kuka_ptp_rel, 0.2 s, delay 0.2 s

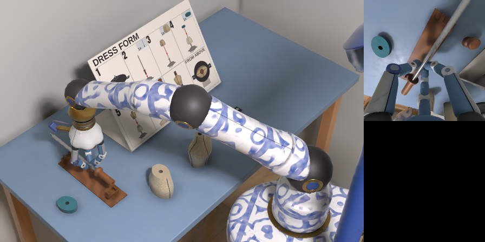R joints -23 51 -33 70 28 66 100, 636 44 65, 1 0 -100, -38 -93 0, 5, tips 0 -17 147, 6 4 146, -6 4 146. Torso joints 468. Base. Camera 7 972 1288, 26 -67 -70, -93 -36 0

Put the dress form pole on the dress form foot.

PTP_REL {A1 2.39, A2 -12.49, A3 1.50, A4 15.17, A5 2.28, A6 -11.20, A7 -13.43}
GRIP(0.4)
